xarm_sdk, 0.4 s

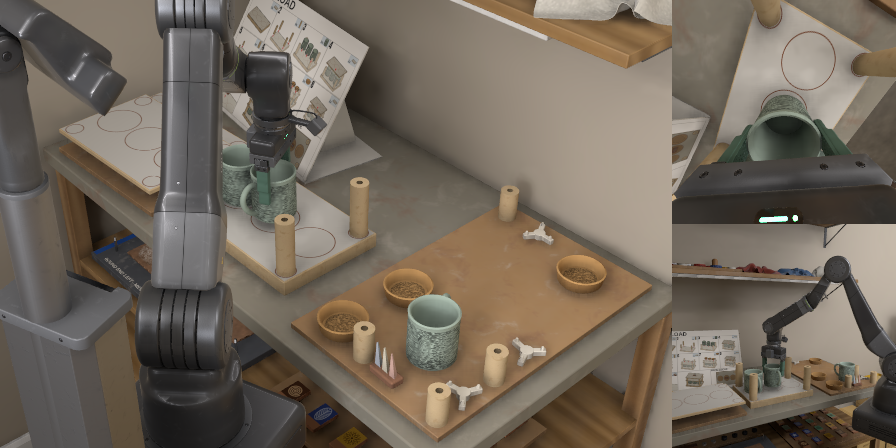R 558 162 106, 0 0 -100, -99 -16 0, 83. Base. Camera -771 -671 1142, 72 38 -58, 47 -88 1
arm.set_servo_cartesian([558.2, 162.4, 106.0, 179.9, 0.0, -80.6])
arm.set_gripper_position(643)
base.move(0.0, 0.0, 0.0)

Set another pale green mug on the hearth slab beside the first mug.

arm.set_servo_cartesian([558.8, 161.9, 91.9, 179.9, 0.0, -80.6])
arm.set_gripper_position(736)
base.move(0.1, 0.1, 0.0)
